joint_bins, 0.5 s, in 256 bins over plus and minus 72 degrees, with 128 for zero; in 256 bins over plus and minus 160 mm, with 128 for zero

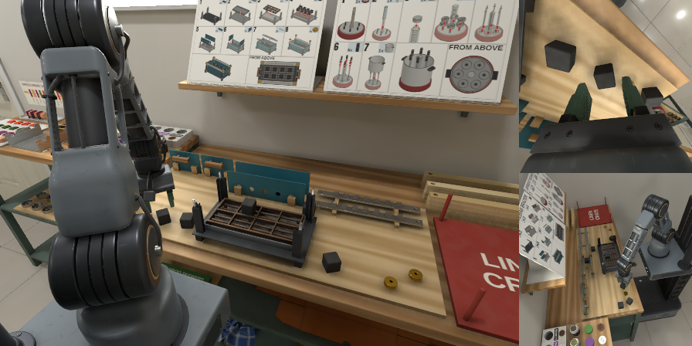R joints -34 24 123 0 33 168, 370 208 79, 0 0 -100, -72 69 0, 50. Torso joints 534. Base. Camera -120 -298 560, 79 32 -52, 36 -93 -3

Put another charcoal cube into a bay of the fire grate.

128 137 128 128 120 127 137 128 128 128 128
